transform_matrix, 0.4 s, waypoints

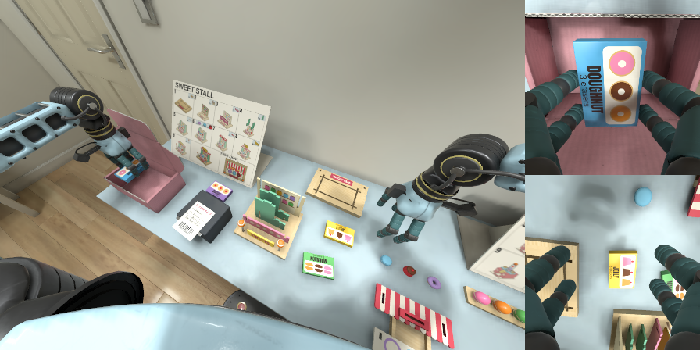R 382 -262 888, 0 0 -100, -98 19 0, 75, tips 19 -45 131, 19 46 131, -19 46 131, -19 -46 131. L 417 516 875, 1 0 -100, 27 96 0, 49, tips 19 31 131, 19 -35 131, -19 -34 131, -19 32 131. Base. Head 12 51. Camera 127 17 1309, 61 13 -78, 21 -98 0
right matrix: -0.185 -0.983 0.000 0.382 -0.983 0.185 0.003 -0.262 -0.003 0.000 -1.000 0.888; gripper: 0.075; thumb: 0.019 -0.045 0.131; index: 0.019 0.046 0.131; middle: -0.019 0.046 0.131; ring: -0.019 -0.046 0.131
left matrix: -0.963 0.270 0.005 0.417 0.270 0.963 -0.004 0.516 -0.006 -0.003 -1.000 0.875; gripper: 0.049; thumb: 0.019 0.031 0.131; index: 0.019 -0.035 0.131; middle: -0.019 -0.034 0.131; ring: -0.019 0.032 0.131
base: 0.000 0.000 0.000
head: 0.208 0.891

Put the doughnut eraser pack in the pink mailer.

right matrix: -0.185 -0.983 0.000 0.382 -0.983 0.185 0.005 -0.262 -0.005 0.001 -1.000 0.888; thumb: 0.019 -0.046 0.130
left matrix: -0.963 0.270 0.005 0.421 0.270 0.963 -0.005 0.515 -0.006 -0.003 -1.000 0.815; gripper: 0.034; thumb: 0.019 0.022 0.129; index: 0.019 -0.021 0.129; middle: -0.019 -0.020 0.129; ring: -0.019 0.019 0.129
head: 0.207 0.891
